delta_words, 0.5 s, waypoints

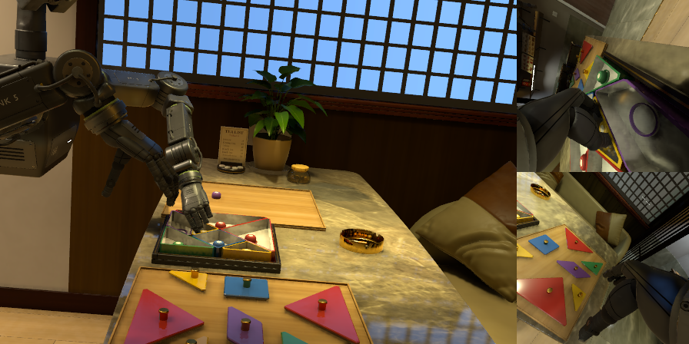R -157 276 935, 0 100 0, 100 0 2, 81, tips 13 -10 103, 18 89 104, 3 90 105, -11 90 102, -24 88 86. L -90 507 1440, 43 90 1, -4 0 100, 13, tips 13 -20 104, 13 -54 106, 5 -37 57, -8 -35 50, -18 -33 45. Base. Camera 539, 2 23 97, 100 -10 0

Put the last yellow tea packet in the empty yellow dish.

R right 0 L right 0 tipaway 0 open 8t500505500i500495500m500500500r500500499l500500500 B500500500
